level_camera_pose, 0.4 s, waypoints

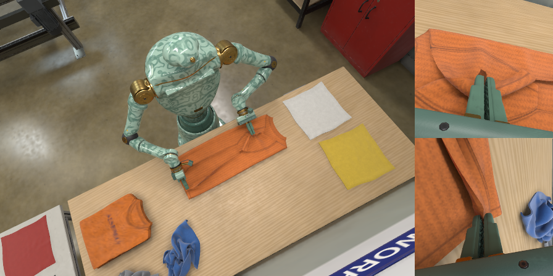R -245 1352 222, 32 67 -68, 30 -75 -60, 3. L 149 1328 535, 38 47 -80, -90 0 -43, 3. Base. Camera 2189, -9 93 36, 100 9 0
R439838305532567432530425440003 L537832384538547420410500457003 B500500500

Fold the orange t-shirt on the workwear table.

R439838306532567432530425440001 L537833384538547421410500457000
